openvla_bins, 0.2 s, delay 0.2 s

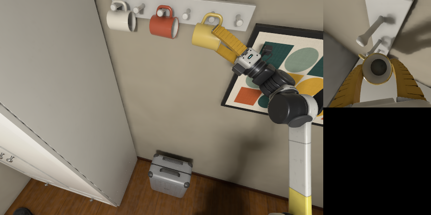R 184 -251 581, -69 -68 22, 23 8 97, 76. Camera 2002, 1 -63 -77

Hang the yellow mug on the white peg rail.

129 125 131 128 128 128 145
